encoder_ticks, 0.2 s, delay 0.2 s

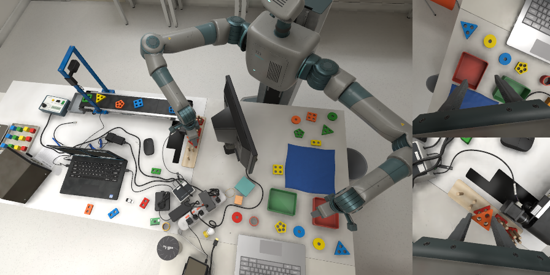R joints 107 28 -119 107 -82 66 -74, 581 -130 79, 2 0 -100, -54 -84 -1, 57. L joints 94 80 -93 101 -89 90 -98, 508 570 119, 0 0 -100, 88 -48 0, 80. Torso joints 595. Base. Camera 879 342 1265, -27 -32 -91, -63 77 -9
3269,2368,691,3262,1118,2798,1205,57,3118,2959,989,3192,1031,3076,930,80,595,0,0,2048

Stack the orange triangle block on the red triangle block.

3261,2366,689,3251,1120,2799,1197,47,3118,2959,989,3192,1031,3076,930,80,595,0,0,2048
